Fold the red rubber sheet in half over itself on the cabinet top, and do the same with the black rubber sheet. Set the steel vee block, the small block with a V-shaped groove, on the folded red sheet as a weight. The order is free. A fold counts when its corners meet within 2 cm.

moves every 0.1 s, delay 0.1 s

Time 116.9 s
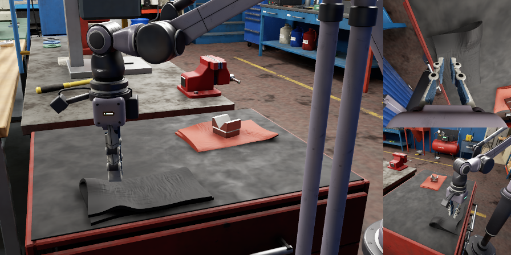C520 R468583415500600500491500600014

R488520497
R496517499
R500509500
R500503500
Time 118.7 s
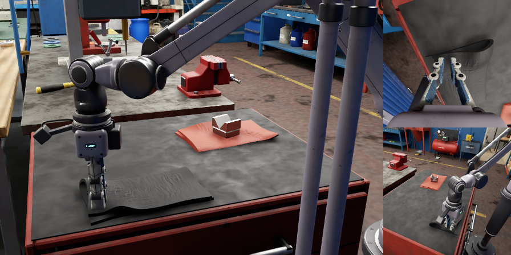C520 R462595414500600500491500600014

hold
hold
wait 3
R501500497
R502500494
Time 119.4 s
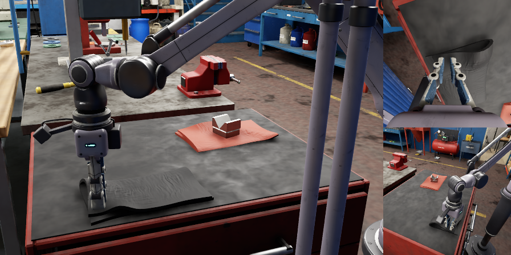C520 R462595414500600500491500600014

R503501492
R503501492
R502500492
R502500493
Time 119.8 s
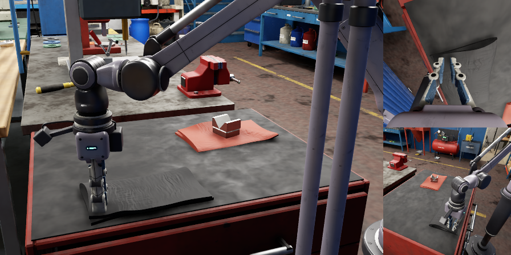C520 R463595411500600500491500600014

R502498496
R501494498
R500482500
R500470500
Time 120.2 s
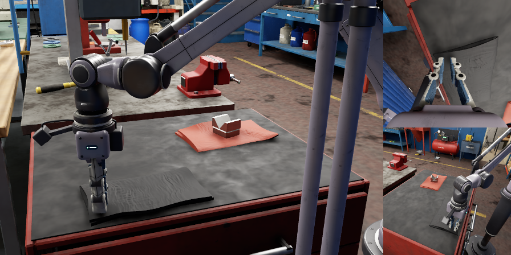C520 R464594409500600500491500600014

R500461501
R500460500
R500473500
hold
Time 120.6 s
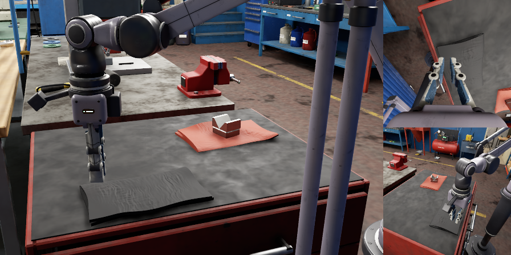C520 R464577409500600500491500600014

hold
hold
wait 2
R502491498500500500540
R504480496500500500540
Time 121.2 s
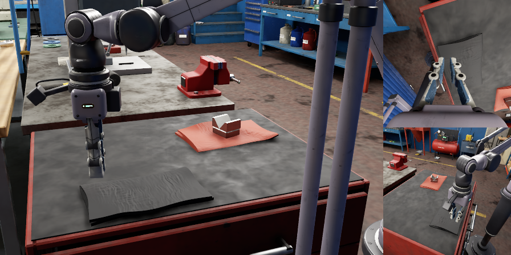C520 R464576409500600500491500600014

R507471494500500500540
R508466494500500500540
R508465493500500500540
R507468493500500500539
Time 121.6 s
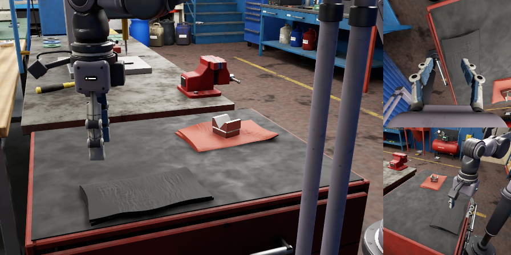C520 R467563406500600500491500600070

R506474495
R505481496
R503490498
hold
